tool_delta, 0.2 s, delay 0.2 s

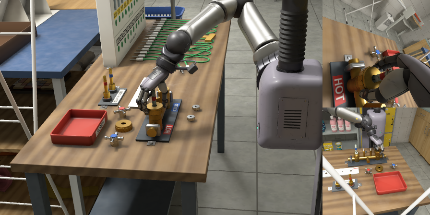R -54 613 1243, 1 100 0, -89 1 -45, 47, tips 13 10 105, 20 69 105, 4 69 105, -8 34 48. Base. Camera 1495, -3 44 90, 100 6 0

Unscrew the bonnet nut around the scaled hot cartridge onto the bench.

R499500499500499392486t500518497i499491499m500491498r499502499 B500500500
